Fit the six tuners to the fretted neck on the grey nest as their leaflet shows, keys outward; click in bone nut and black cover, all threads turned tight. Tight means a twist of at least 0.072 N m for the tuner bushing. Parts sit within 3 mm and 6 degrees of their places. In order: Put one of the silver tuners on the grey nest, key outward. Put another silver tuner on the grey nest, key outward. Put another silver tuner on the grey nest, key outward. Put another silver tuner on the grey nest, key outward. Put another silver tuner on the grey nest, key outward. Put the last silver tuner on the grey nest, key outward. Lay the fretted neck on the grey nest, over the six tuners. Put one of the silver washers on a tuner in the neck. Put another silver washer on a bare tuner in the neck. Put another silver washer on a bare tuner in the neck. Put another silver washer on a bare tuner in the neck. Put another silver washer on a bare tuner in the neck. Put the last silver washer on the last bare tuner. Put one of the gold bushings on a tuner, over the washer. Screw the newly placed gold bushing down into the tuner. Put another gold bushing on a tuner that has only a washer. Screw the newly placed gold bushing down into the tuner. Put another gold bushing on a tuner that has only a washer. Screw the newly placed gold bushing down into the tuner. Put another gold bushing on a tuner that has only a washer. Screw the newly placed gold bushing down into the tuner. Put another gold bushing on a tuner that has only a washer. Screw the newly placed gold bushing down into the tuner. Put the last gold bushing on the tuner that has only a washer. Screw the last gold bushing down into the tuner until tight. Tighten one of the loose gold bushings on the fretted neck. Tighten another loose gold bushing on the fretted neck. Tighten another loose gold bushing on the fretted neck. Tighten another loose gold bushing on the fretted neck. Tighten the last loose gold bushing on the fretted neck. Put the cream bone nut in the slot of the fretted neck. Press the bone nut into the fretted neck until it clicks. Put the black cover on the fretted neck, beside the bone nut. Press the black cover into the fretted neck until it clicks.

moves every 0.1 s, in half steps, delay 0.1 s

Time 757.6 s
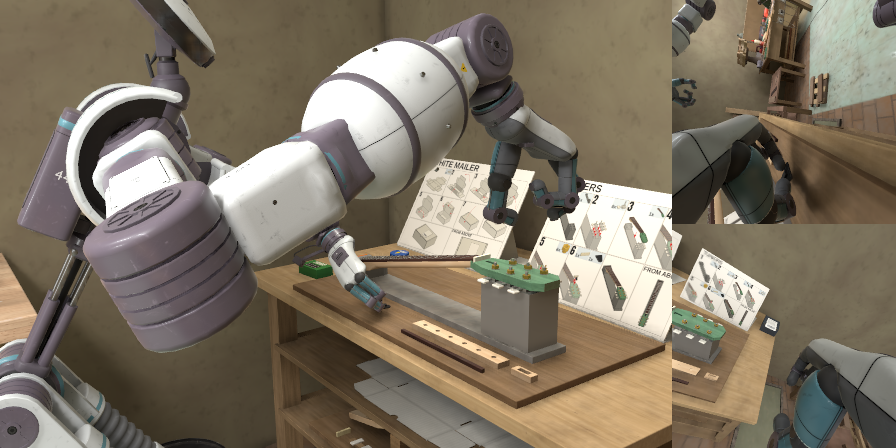C513 R564553478500600501595500532029t524524634i524592635m509554593e464539393 L520631616568573503492503600006t524461634i527426636m509446584e406566720

L498484500500498504500
L500482500499494508500
L502482498499490516500
L502482496498486524500
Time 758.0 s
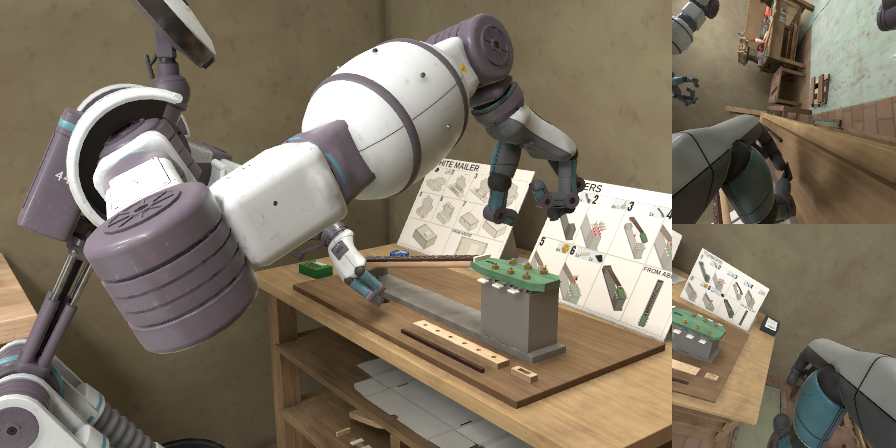C513 R564553478500600501595500532029t524524634i524592635m509554593e465539393 L519627616566575504490503599006t524461634i527426636m509445584e407564721

L503484494495480532500
L503486494493476537500
L502488496490472541500
L503490494488472543500t500497499i500503498
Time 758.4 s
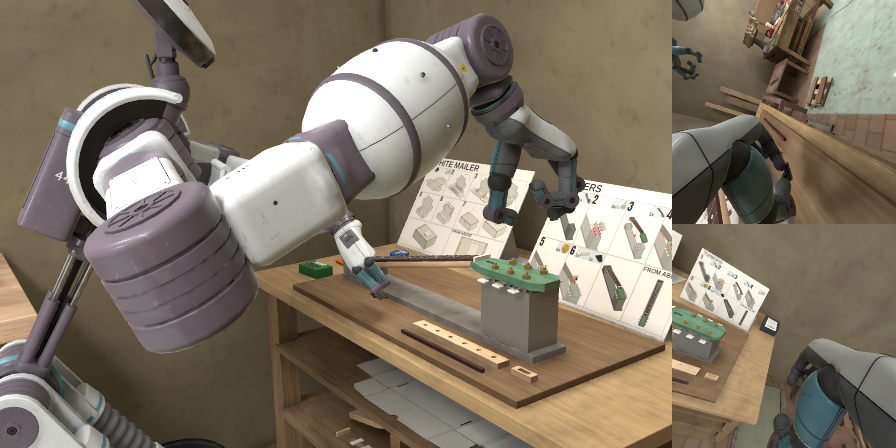C513 R564553478500600501595500532029t524524634i524592635m509554593e465539393 L519624616548588509476503597006t524461634i527426636m509445584e415563720

L501492494484472543500
L500498496482470543500e533494493
L498502496480470540500
L498502496478472540500
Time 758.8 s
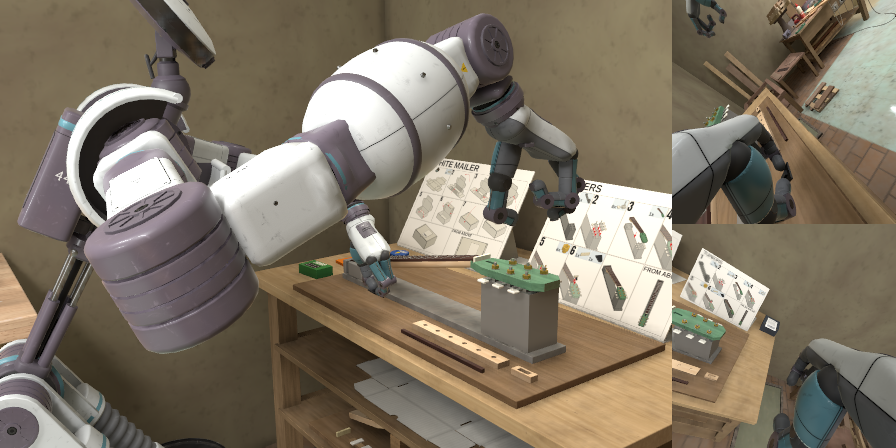C513 R565553478500600501595500532029t524524634i524592635m509554593e465539393 L518623614516599506455502589006t524461634i527426636m509445584e423562718

L496506498474472538500
L496508498473472536500
L496510500471472535500
L496512500471472533500e486512501
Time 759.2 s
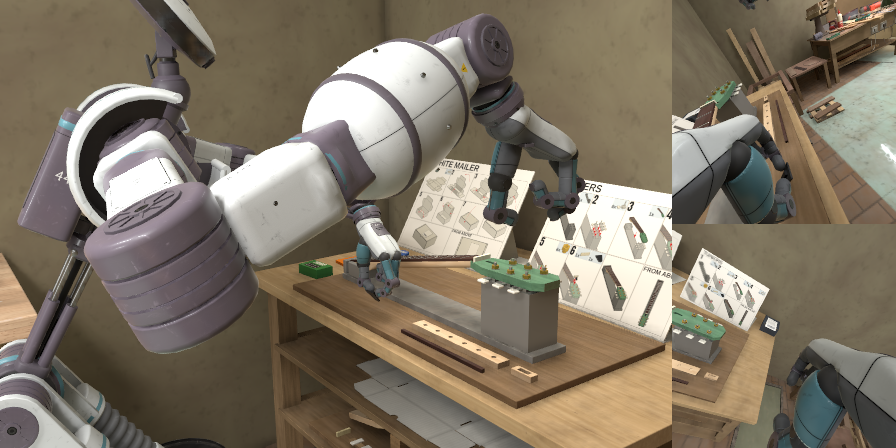C513 R565553478500600501595500532029t524524634i524592635m509554593e465539393 L516624613488599488437501578006t524461634i527426635m509445584e424564717

L496510502469470531500e478512502
L494510501467470529500e472518501
L494512501465472527500e468524501
L496512504466474523500
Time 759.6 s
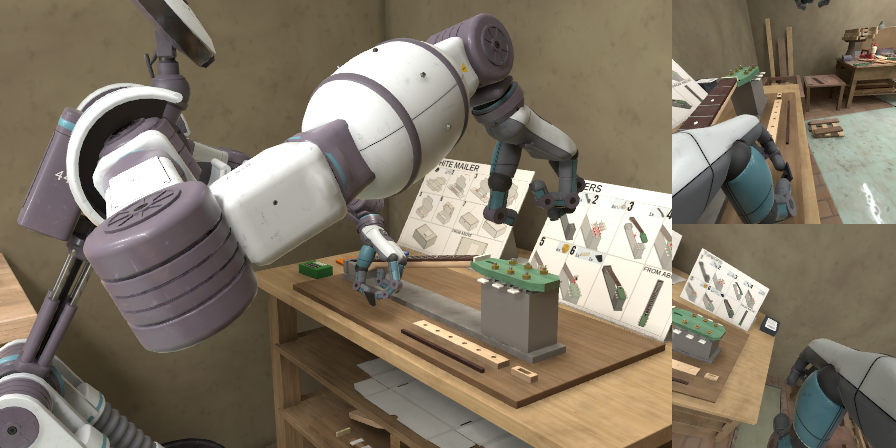C513 R565553478500600501595500532029t524524634i524592635m509554593e464539393 L514626612470588462421500562006t524461634i527426635m509445584e420567717

L496512502470478517500
L496512502475482514500t501496498i501504498m500500499
L498510502483488509500t500497499i500502499
L500510502489492505500
